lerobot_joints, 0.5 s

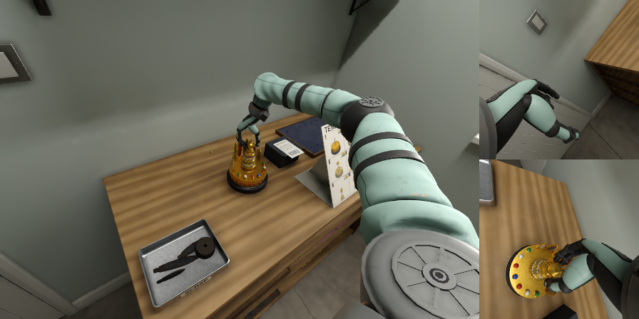R joints 81 72 -79 61 132 -81 -8, 563 -440 178, -28 -19 -94, 78 53 -34, 34, tips 13 16 104, 20 62 105, 5 63 105. L joints 1 128 11 118 123 -51 42, 437 325 339, 0 0 -100, -99 17 0, 46, tips 13 1 104, 13 -80 105, 5 -37 62. Torso joints 274. Base. Head -35 35. Camera 114 -51 592, 61 -47 -63, -57 -82 5
{"right_j1.pos": 80.6, "right_j2.pos": 72.1, "right_j3.pos": -79.5, "right_j4.pos": 60.6, "right_j5.pos": 132.3, "right_j6.pos": -80.6, "right_j7.pos": -8.5, "right_grip.pos": 42, "right_thumb_x.pos": 12.9, "right_thumb_y.pos": 16.1, "right_thumb_z.pos": 104.2, "right_index_x.pos": 20.0, "right_index_y.pos": 61.9, "right_index_z.pos": 105.1, "right_middle_x.pos": 4.9, "right_middle_y.pos": 62.6, "right_middle_z.pos": 105.0, "left_j1.pos": 1.4, "left_j2.pos": 128.4, "left_j3.pos": 11.5, "left_j4.pos": 117.6, "left_j5.pos": 123.2, "left_j6.pos": -50.8, "left_j7.pos": 41.9, "left_grip.pos": 57, "left_thumb_x.pos": 12.6, "left_thumb_y.pos": 0.7, "left_thumb_z.pos": 104.0, "left_index_x.pos": 12.7, "left_index_y.pos": -79.6, "left_index_z.pos": 105.0, "left_middle_x.pos": 5.0, "left_middle_y.pos": -36.8, "left_middle_z.pos": 62.2, "t1.pos": 273.8, "forward.pos": 0.0, "left.pos": 0.0, "turn_left.pos": 0.0, "pan.pos": -35.1, "tilt.pos": 35.0}

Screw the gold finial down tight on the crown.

{"right_j1.pos": 78.7, "right_j2.pos": 60.9, "right_j3.pos": -68.3, "right_j4.pos": 41.9, "right_j5.pos": 144.9, "right_j6.pos": -112.1, "right_j7.pos": -63.6, "right_grip.pos": 42, "right_thumb_x.pos": 13.1, "right_thumb_y.pos": 16.2, "right_thumb_z.pos": 104.2, "right_index_x.pos": 20.0, "right_index_y.pos": 62.4, "right_index_z.pos": 105.1, "right_middle_x.pos": 4.9, "right_middle_y.pos": 62.6, "right_middle_z.pos": 105.0, "left_j1.pos": 1.2, "left_j2.pos": 128.4, "left_j3.pos": 11.5, "left_j4.pos": 117.7, "left_j5.pos": 123.0, "left_j6.pos": -50.7, "left_j7.pos": 41.9, "left_grip.pos": 58, "left_thumb_x.pos": 12.5, "left_thumb_y.pos": 0.8, "left_thumb_z.pos": 104.0, "left_index_x.pos": 12.6, "left_index_y.pos": -79.7, "left_index_z.pos": 105.0, "left_middle_x.pos": 5.1, "left_middle_y.pos": -36.9, "left_middle_z.pos": 61.9, "t1.pos": 274.5, "forward.pos": 0.0, "left.pos": 0.1, "turn_left.pos": 0.0, "pan.pos": -35.0, "tilt.pos": 35.0}
